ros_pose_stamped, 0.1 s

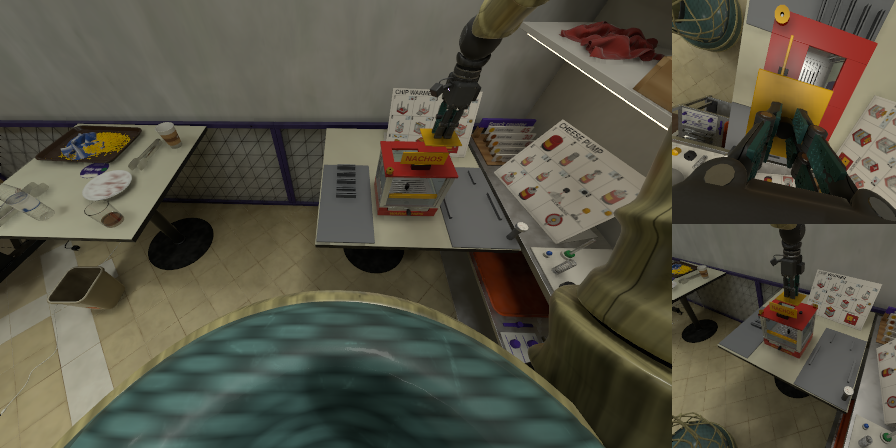R 772 -323 368, -1 0 -100, 100 -2 -1, 18. Base. Camera 123 1 766, 58 1 -81, 1 -100 0
pose: {position: {x: 0.7718, y: -0.3229, z: 0.3683}, orientation: {x: -0.713, y: -0.701, z: 0.004, w: 0.001}}
gripper: {position: 0.0177}
base: {forward: 0.0000, left: 0.0000, turn_left: 0.000}

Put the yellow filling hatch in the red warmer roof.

pose: {position: {x: 0.8036, y: -0.2849, z: 0.3530}, orientation: {x: -0.713, y: -0.701, z: 0.001, w: 0.001}}
gripper: {position: 0.0000}
